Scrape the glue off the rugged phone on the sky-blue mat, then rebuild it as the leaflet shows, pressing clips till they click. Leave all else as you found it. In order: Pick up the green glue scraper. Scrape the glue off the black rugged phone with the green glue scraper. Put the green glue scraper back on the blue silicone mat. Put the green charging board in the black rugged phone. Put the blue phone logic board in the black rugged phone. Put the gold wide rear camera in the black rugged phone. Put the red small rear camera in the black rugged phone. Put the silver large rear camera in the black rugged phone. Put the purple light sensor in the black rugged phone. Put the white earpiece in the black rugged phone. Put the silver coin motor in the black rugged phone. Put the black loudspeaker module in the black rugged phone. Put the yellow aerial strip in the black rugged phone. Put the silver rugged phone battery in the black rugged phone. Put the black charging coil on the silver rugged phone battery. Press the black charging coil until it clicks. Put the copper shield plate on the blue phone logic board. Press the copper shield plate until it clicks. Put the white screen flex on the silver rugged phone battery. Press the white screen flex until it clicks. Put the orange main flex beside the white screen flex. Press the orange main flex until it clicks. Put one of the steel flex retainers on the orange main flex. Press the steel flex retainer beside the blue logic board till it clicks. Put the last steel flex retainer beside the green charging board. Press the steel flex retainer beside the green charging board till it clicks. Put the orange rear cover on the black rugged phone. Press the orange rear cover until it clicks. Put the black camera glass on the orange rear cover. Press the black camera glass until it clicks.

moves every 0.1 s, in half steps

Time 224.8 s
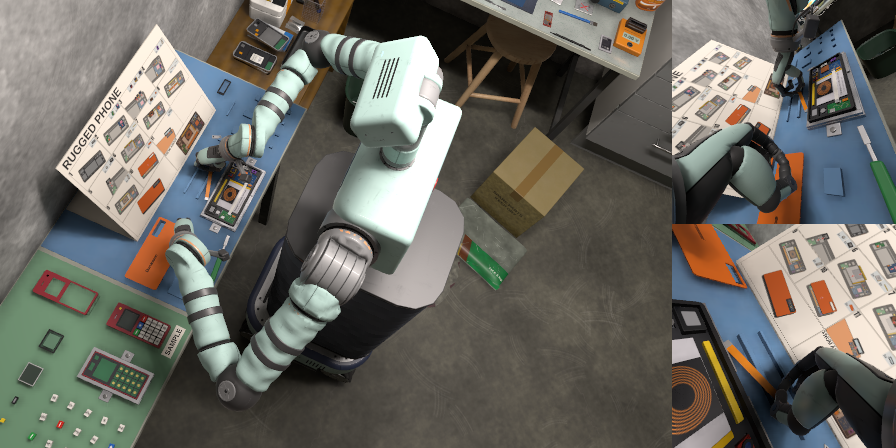C567 R480874432499600504400498508000t514534591i516543592m506537560e544814489 L470860378500600500529500404000t515465588i517457589m505463552e504817288

Rm500500497 Lt500504501i500497502m500499498
Li497496502m500499501
Lm500501503
Rt500502499i500498499 Lt501491494i501509494m500501505
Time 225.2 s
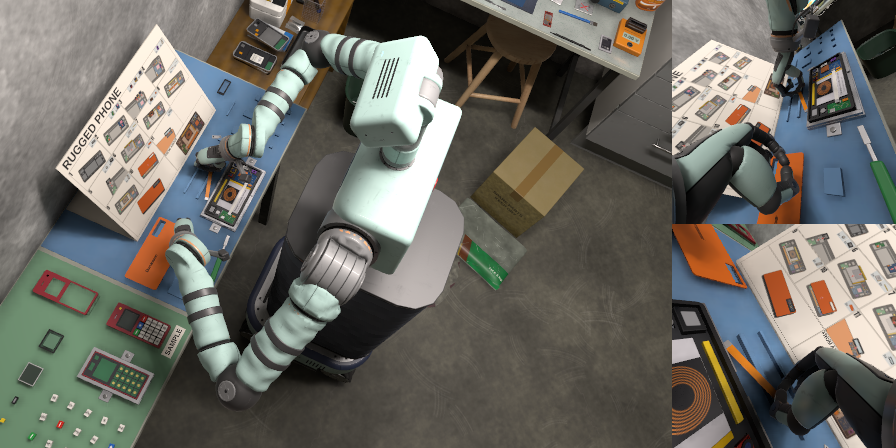C567 R479874432499600504400498508000t515534591i516543592m506537558e544814489 L470860378500600500529500404000t515468589i517454591m505462552e504817288

Rt500499499i500502499m500500502 Lt503480486i504519485
Rt500495500i499507500m500499503 Lt505477481i506521481m500500501
Rt500494500i499509500m500499503 Lt504480485i505517486m500500498
Rm500500502 Lt503483488i504514489
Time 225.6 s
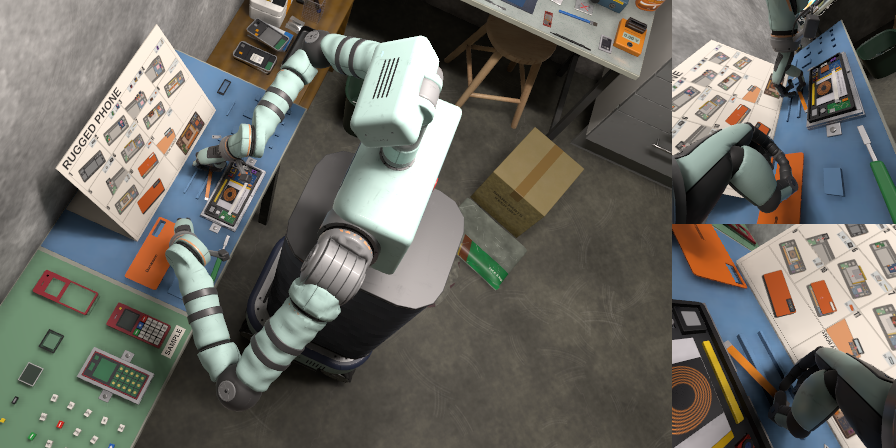C567 R480874432499600504400498508000t515531590i516547591m506536560e544814489 L470860378500600500529500404000t515465588i516457589m506463555e504817288

Rm500500502 Lt502487491i503511492m500500498
Lt501492494i502507495m500500498
Rm499501501 Lt501496497i502503498m500500498
Lt500501499i501499500m500499498
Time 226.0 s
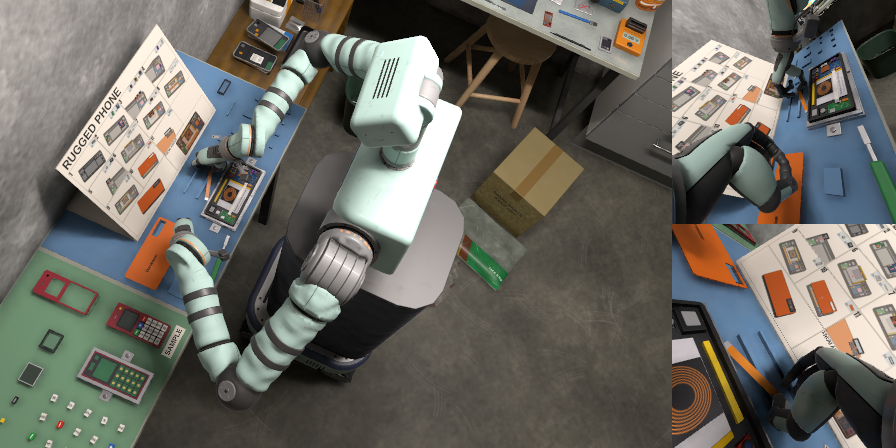C567 R480874432499600504400498508004t514527590i515552592m505536562e544814489 L470860378500600500529500404000t515466588i517457589m506463552e504817288

R502496499 Lt500503501i500496502
R503494501 Lm500500502
R503492503 Lt500498499i500501499m500501504
R503490503 Lt502486491i502513490m500501505
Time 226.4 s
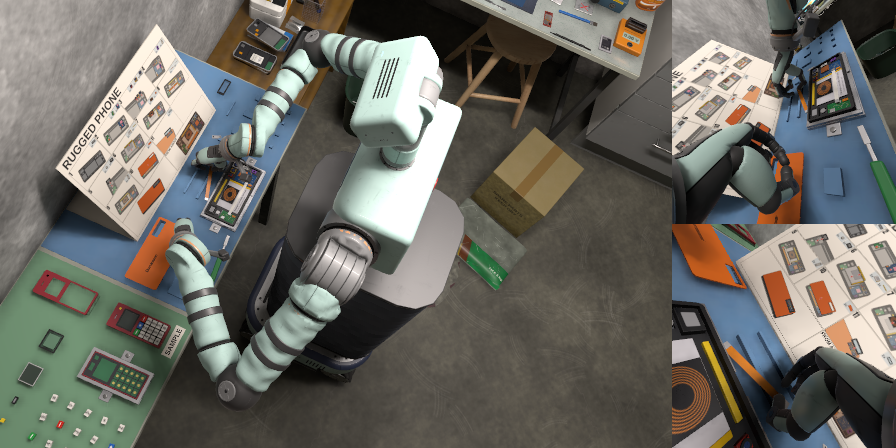C567 R480873432499600504400498508005t514527590i515552592m505537562e544814490 L470860378500600500529500404000t515467589i517454590m506463553e504817288

R504490505 Lt504477483i504521482m500500502
Lt505479483i505520483m500499499
R503496503 Lt504482486i504516487m500500498
Lt503486489i504513490m500500498
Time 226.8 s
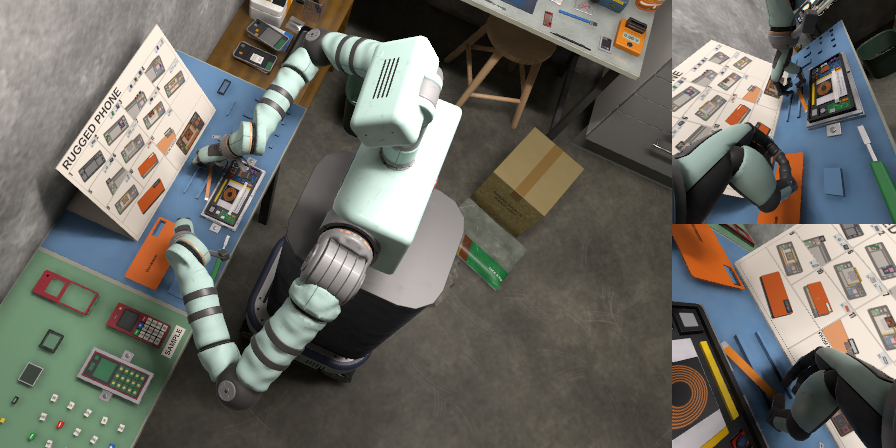C567 R480872433499600504400498508005t514527590i515552592m505537562e545813490 L470860378500600500529500404000t515465588i516457589m506463554e504817288

Lt502490493i503509494m500500498
Lt501494496i501505497m500500498
R503498501498500501500 Lt501499498i501501499m500500498
R503500503496500502500 Lt500503501i500497502m500499498
R504502505 Lt500503501m500499501
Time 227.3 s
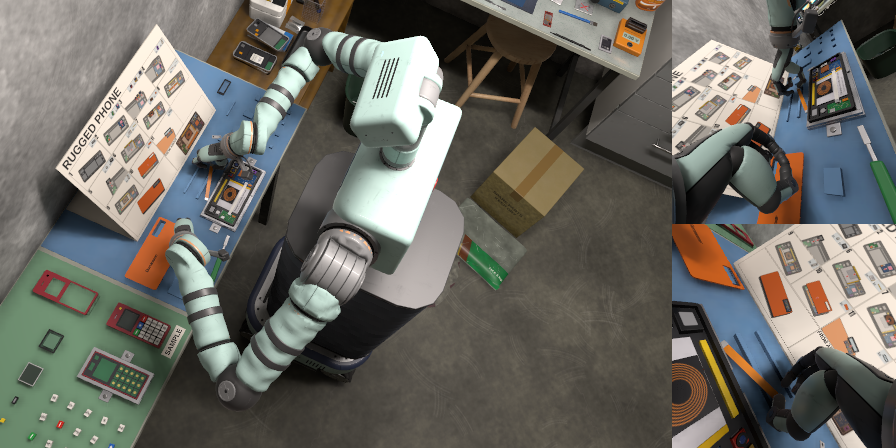C567 R480873433498600503400498508005t514527590i515552592m505537562e545813491 L470860378500600500529500404000t515467588i517455590m506462551e504817288

R503504503 Lm500500503
R503504501 Lt501492495i501508495m500501505
R503504501 Lt503481487i504517486
R503502501 Lt505476481i506521480m500500501
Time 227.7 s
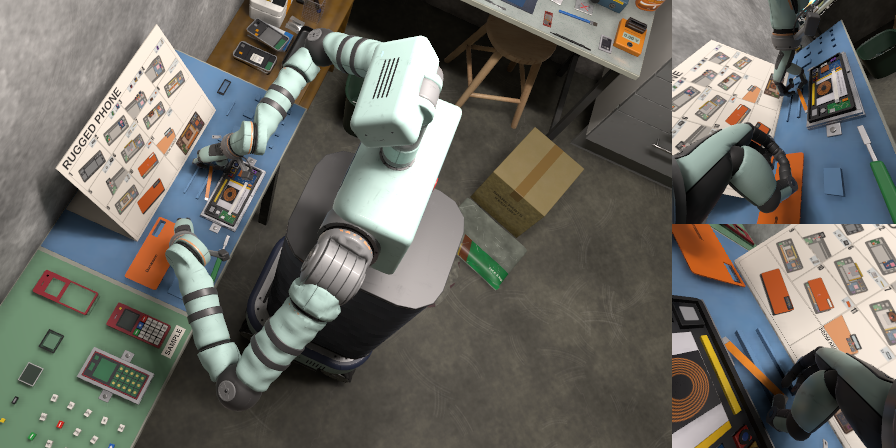C567 R480874433498600503400498508005t514527590i515552592m505537562e546814491 L470860378500600500529500404000t515465588i517457589m506463555e504817288

Lt504480485i504517485m500500498
Lt503484488i504514488
Lt503488491i504511491m500500498
Lt502493494i503508494m500500498
Lt501497497i502503497m500500498
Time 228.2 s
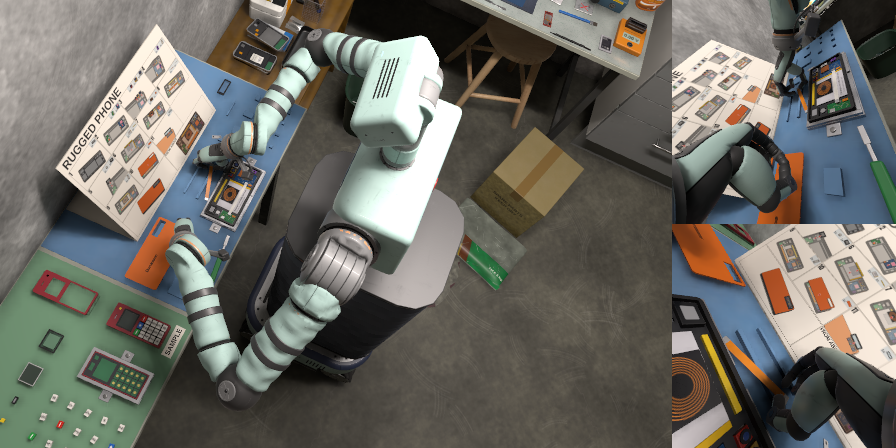C567 R480874433498600503400498508005t514527590i515552592m505537562e546814491 L470860378500600500529500404000t514465588i516457589m506463552e504817288

Lt501502500i501499500m500500498
Rt500505500i500495500 Lt500504502i500496502m500499499
Lm500500502
Ri500495500 Lt500498499i500502499m500500504
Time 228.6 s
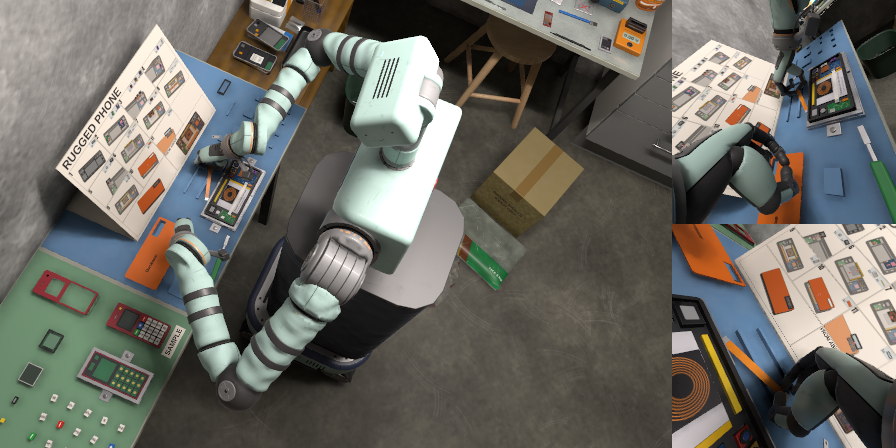C567 R480874433498600503400498508000t514531590i515549592m505537562e546814491 L470860378500600500529500404000t515468589i517454591m506462552e504817288

Rt500503500i501495500 Lt503486491i503514490m500501504
Rt500498500i500499499 Lt505477482i505521481
Rt501500499i501498498m500500498 Lt504479483i505519483m500500499
Ri500498498m500500497 Lt504482487i505516487m500500498
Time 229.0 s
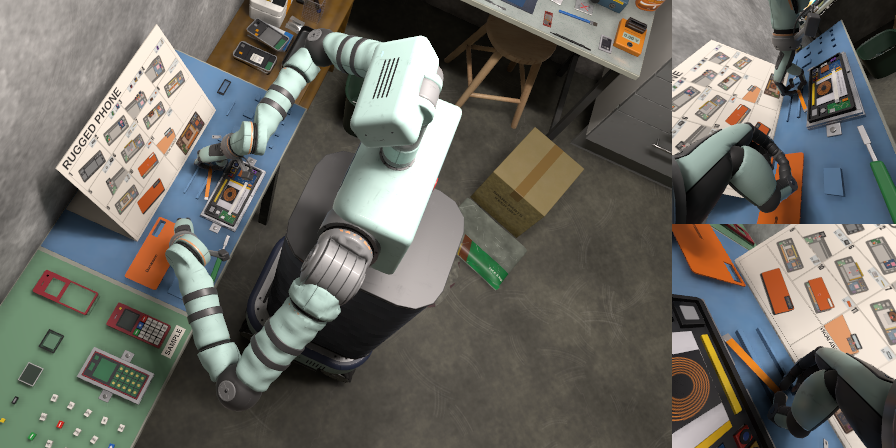C567 R480874433498600503400498508000t515530591i516547592m505537562e546814491 L470860378500600500529500404000t515465588i516457589m506463555e504817288

Rt500502499i500497499 Lt503486490i504513490m500500498
Rm500500497 Lt502490493i503509493m500500498
Lt501495496i501505496m500500498
Lt500499499i501501499m500500498
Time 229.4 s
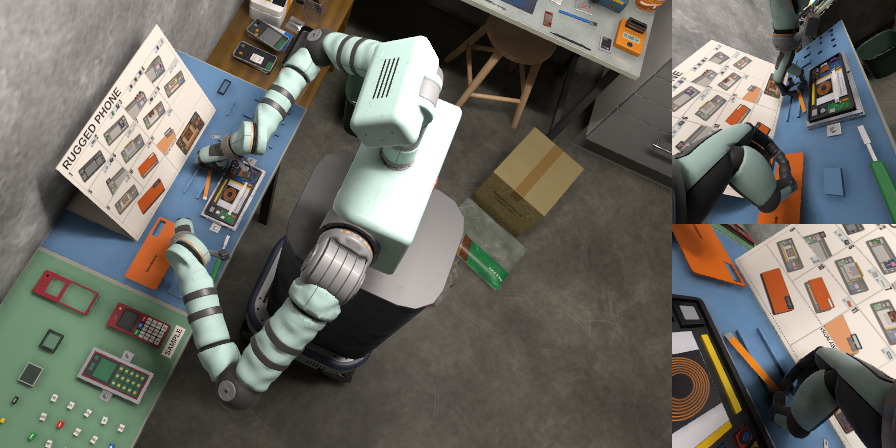C567 R480874433498600503400498508000t515530591i515547592m505537558e546814491 L470860378500600500529500404000t515465588i516457589m506463552e504817288

Lt500504501i500497501m500499498
Li500496502m500499501
R503494501 Li500498501m500500503
R502492499 Lt501492496i501508495m500501505
